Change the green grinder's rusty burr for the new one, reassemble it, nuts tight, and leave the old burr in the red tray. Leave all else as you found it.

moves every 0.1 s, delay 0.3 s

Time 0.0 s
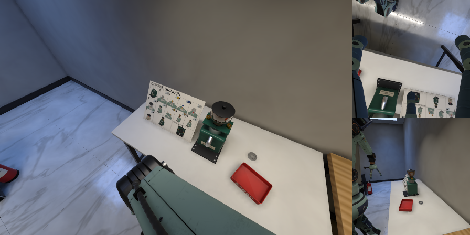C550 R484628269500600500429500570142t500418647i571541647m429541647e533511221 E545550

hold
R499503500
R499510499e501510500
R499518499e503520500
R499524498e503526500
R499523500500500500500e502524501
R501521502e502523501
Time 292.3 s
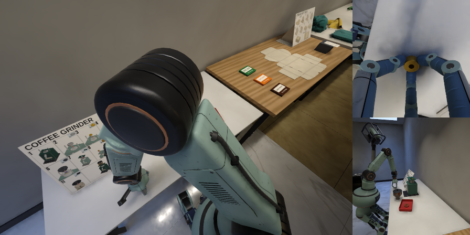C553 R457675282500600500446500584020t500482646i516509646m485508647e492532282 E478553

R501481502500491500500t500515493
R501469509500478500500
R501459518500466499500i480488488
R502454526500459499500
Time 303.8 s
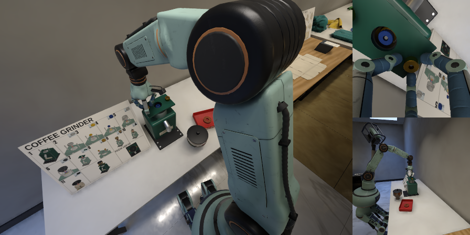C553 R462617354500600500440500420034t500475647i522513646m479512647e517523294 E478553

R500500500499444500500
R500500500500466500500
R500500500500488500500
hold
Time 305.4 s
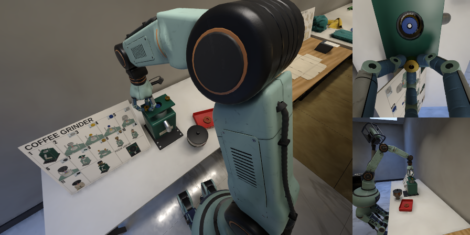C553 R462617354500600500493500400021t500482647i517509647m484510647e517523294 E478553

R500499499500560500500
R500499499500560500500
R500499499500560500500
R500499499500560500500
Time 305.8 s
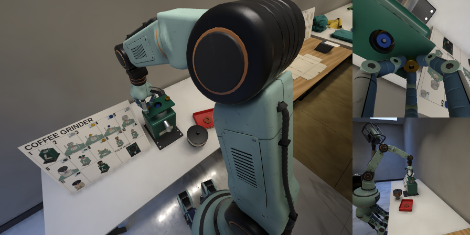C553 R461617354500600500417500444019t500483646i516508646m485509646e517523294 E478553

R500499499501559500500
R500499499501560501500
R499499499500559501500
R499499500500559501500
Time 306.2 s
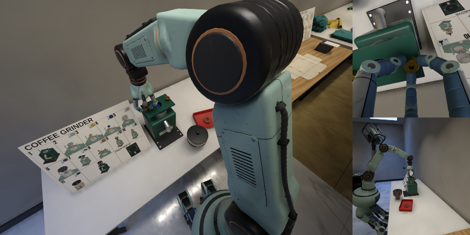C553 R462617354500600500405501530019t500483646i515509646m485509646e517523294 E478553

R499499500500559500500
R499499500500560500500
R499499500501561500500
R499499500501561501500
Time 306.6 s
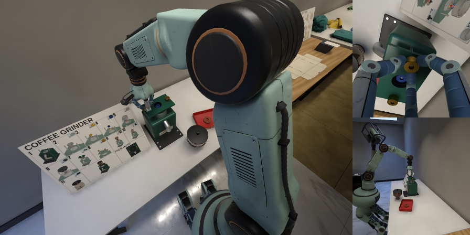C553 R462617354500600500464500593019t500483646i515509646m485509646e517523294 E478553

R499499500501560501500
R499499500500560500500
R499499500500559500500
R500499500501561500500
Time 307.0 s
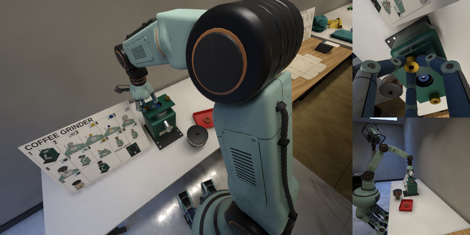C553 R462617353500600500550500587019t500483646i515509646m485509646e517523295 E478553

R500499500501561500500
R500499500500560500500
R500499500500557501500
R500499500501535500500
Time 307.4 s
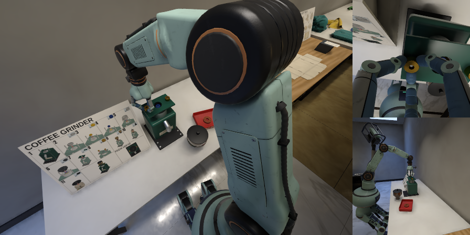C553 R462617353500600500599500514018t500483646i515509646m485509646e517523294 E478553

hold
R500499500500502500500
hold
Rt500511494i486492492m514491492
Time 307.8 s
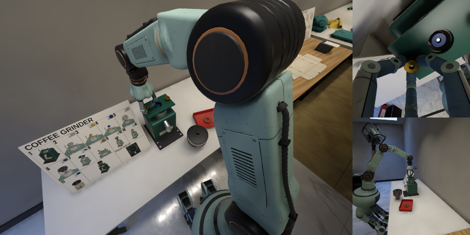C553 R461617353500600500583500444018t500483646i515509646m485509646e517523294 E478553

R500499500500498500500t500504499i495497498m505497498
R500499500500497500500t500499500i501501500m499501500
R500499500500496500500t500497500i503502500m497502500
R500500500500492500500t500495500i504502500m496502500
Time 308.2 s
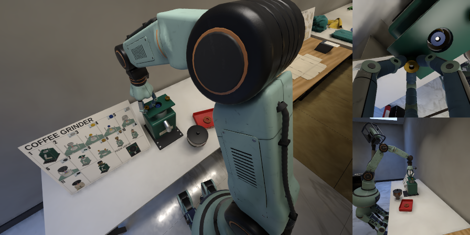C553 R461617353500600500581500442019t500483646i515509646m485509646e517523294 E478553

R500500500500473500500t500494500i505503500m495503500
R500500500500452499500i504502500m496502500
R500500500500442499500i502501500
R500501500499440500500
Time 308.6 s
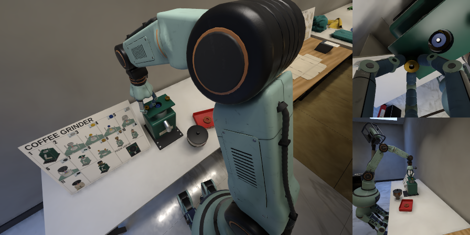C553 R461617353500600500586500448025t500480646i518511646m482510646e517523294 E478553

R500500500499440500500
R500500500500441500500
R500500500500440500500
R500500500500439500500
